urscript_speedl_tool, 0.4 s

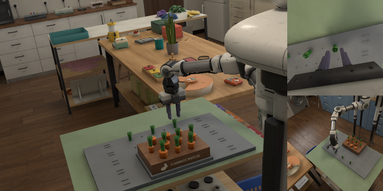R 55 702 1369, 0 100 0, 94 0 34, 32. Base. Camera 784, -5 39 92, 99 12 0

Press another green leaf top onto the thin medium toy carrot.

speedl(in_tool([0.001, 0.002, 0.043, 0.00, 0.00, 0.00]), a=5)
rq_move(180)
set_base([0.000, 0.000, 0.000])
